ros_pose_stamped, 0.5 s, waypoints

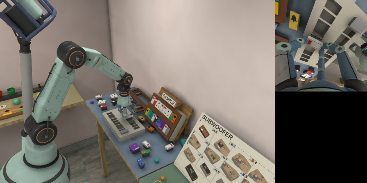R 418 126 874, -1 -1 -100, -99 -11 1, 31, tips 0 -50 147, 8 6 146, -8 6 146. Base. Camera 60 -991 1735, 31 80 -51, 93 -38 -2
pose: {position: {x: 0.4183, y: 0.1262, z: 0.8742}, orientation: {x: 0.745, y: -0.667, z: -0.001, w: 0.004}}
gripper: {position: 0.0308}
thumb: {thumb_x: 0.0000, thumb_y: -0.0499, thumb_z: 0.1466}
index: {index_x: 0.0085, index_y: 0.0058, index_z: 0.1462}
middle: {middle_x: -0.0081, middle_y: 0.0060, middle_z: 0.1462}
base: {forward: 0.0000, left: 0.0000, turn_left: 0.000}

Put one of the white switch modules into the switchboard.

pose: {position: {x: 0.4181, y: 0.1258, z: 0.8707}, orientation: {x: 0.745, y: -0.667, z: -0.001, w: 0.004}}
gripper: {position: 0.0159}
thumb: {thumb_x: 0.0000, thumb_y: -0.0342, thumb_z: 0.1447}
index: {index_x: 0.0011, index_y: -0.0023, index_z: 0.1411}
middle: {middle_x: -0.0011, middle_y: -0.0023, middle_z: 0.1407}
base: {forward: -0.0002, left: 0.0000, turn_left: 0.000}
